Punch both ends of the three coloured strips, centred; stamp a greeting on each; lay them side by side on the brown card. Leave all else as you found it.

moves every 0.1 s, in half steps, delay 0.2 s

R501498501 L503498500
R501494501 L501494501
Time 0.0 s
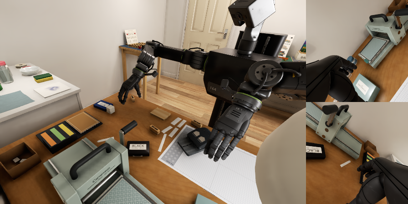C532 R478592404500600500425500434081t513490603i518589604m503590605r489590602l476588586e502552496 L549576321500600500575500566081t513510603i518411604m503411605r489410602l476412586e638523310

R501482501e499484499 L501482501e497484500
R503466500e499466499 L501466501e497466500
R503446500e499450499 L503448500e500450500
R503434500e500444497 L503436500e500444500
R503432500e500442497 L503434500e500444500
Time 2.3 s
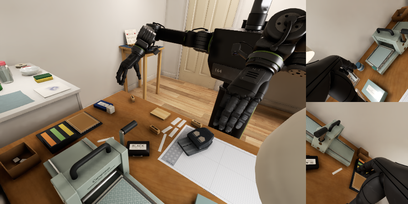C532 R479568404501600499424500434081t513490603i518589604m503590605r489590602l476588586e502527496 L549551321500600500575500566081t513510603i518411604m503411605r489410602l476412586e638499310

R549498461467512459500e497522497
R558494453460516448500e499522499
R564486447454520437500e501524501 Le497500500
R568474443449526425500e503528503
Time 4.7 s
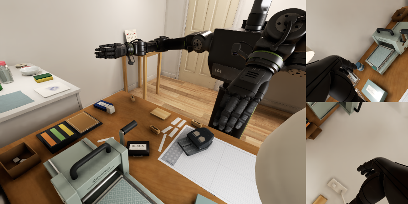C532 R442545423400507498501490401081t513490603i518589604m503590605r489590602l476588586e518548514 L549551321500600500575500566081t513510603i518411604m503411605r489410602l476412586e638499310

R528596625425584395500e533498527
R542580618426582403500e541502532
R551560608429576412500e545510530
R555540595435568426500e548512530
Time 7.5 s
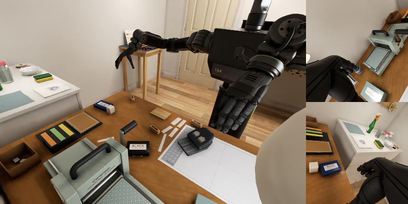C532 R460575471504598479400502492081t513490603i518589604m503590605r489590602l476588586e540551527 L549554321499600499583502556081t513510603i518411604m503410605r489410602l476412586e640501309

L521576500498596517500e562568488
L521576500501596517500
L520572499502592518500
L515562498504578517500
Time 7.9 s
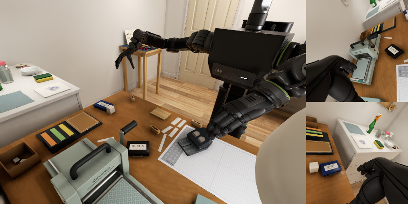C532 R461575471503598479400502492081t513490603i518589604m503590605r489590602l476588586e540551527 L552566322490600499599510506081t513510603i518411604m503410605r489410602l476412586e650512306

L510546498504562514500
L507528498502538510500
hold
hold
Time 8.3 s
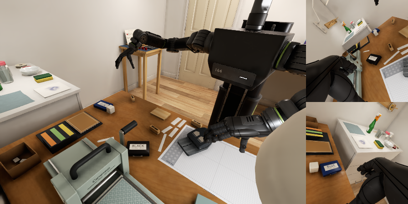C532 R461575471503598479400502492081t513490603i518589604m503590605r489590602l476588586e540551527 L554576322483598507591518464081t513510603i518411604m503410605r489410602l476412586e654523305

hold
hold
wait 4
L504498501
hold
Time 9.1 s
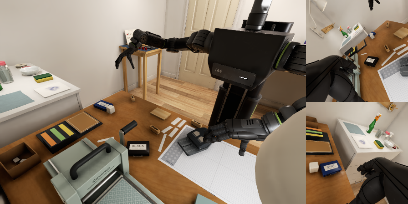C532 R461575471503598479400502492081t513490603i518589604m503590605r489590602l476588586e540551527 L554577322482598508589520459081t513510603i518411604m503410605r489410602l476412586e654525305

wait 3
Rr500499500
Ri501500500m501500500r500483501l501493503
Ri502500500r501456489l503469505
Rm502500500r502448464l506449488
Rr502466456l505456464
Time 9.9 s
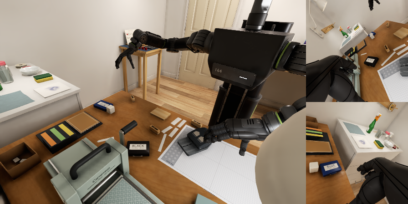C532 R461575471503598479400502492081t513490603i518589604m504590605r490578603l477582588e540551527 L554577322482598508589520459081t513510603i518411604m503410605r489410602l476412586e655525305

Rr501489467l504479461
Rl500498478
Rr500500496l500501493
hold
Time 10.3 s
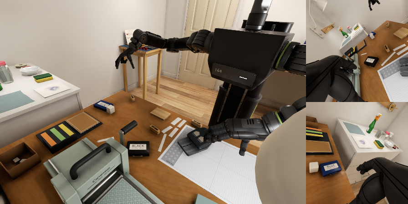C532 R461575471503598479400502492081t513489603i520589604m505590605r491534558l482532554e540551527 L554577322482598508589520459081t513510603i518411604m503410605r489410602l476412586e655525305

Lt515493502i501494498m500497500
Rl500500499 Lt540468497i502483491m500486497r499494498l499499499
Lt549442483i503476485m500473490r498483492l497495497
Lt530426466i504475480m500473488r497479488l493490492
Lt498434463m500477485r497478485l492487489
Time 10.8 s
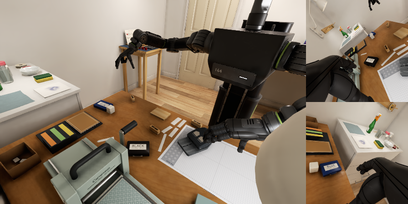C532 R461575471503598479400502492081t513489603i520589604m505590605r492534556l482533551e540551527 L554577322482598508589520459081t531501605i519405602m503405605r489408602l476412586e655525305

Lt484459476r498488491l493488487
Li500497497r499493494l497496495
Lt492496500i497506506m500503503r500498498l499498498
Lt495509507i492532520m500535518r500518512l500506505
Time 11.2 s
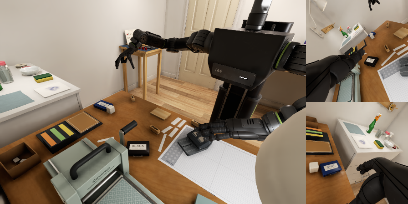C532 R461575471503598479400502492081t513489603i520589604m505590605r492534556l482533550e540551527 L554577322482598508589520459030t557421567i522383585m503374589r486383587l468400576e655525305

Lt490522510i493560522m500575506r503558514l504534513
Lt482533506i496561512m502579474r505579485l511561497
Lt474537498i500545500m502550458r505560457l512556472
Lt480526494m502516469l503530464
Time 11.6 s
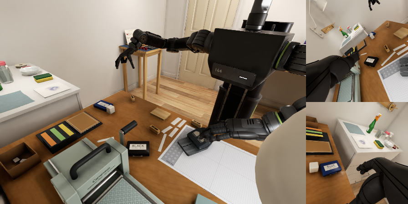C532 R461575471503598479400502492081t513489603i520589604m505590605r492534556l482533550e540551527 L554577322482598508589520459000t545425572i515414605m503413605r486406599l469411585e655525305

Lt488513495i500509498l504507477
Lt495505497r500500495
Li500502499r500500498l501500496
Ll501500498 B498496506
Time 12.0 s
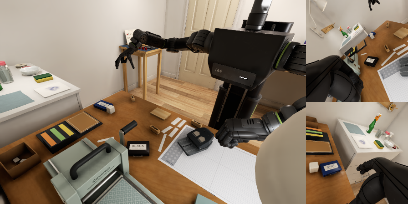C532 R461575471503598479400502492081t513489603i520589604m505590605r492534556l482533550e540551527 L554577322482598508589520459000t521460570i514457605m505463563r491466557l480467554e655525305

Lt499501499i500501500 B496488515
Lt499501499 B493479527
B490470538
B487463549
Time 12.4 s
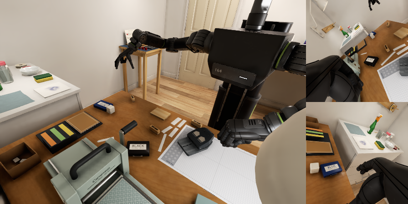C532 R460575469504598480400502491081t513489603i520589604m505590605r492534556l482533550e538551528 L556577322482598508590520461000t519462568i514459605m505463563r491466556l481468550e656525307

B485455558
B483449566
B482444572
B481440577
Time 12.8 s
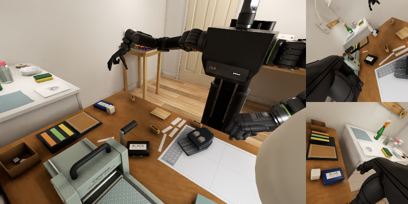C532 R450575463506598480403502478081t513489603i520589604m505590605r492534556l482533550e519551531 L564577329481598505594520473000t518463568i514460605m505463563r491466556l481468550e666525328

B481437581
B481435584
B481435584
B481436582
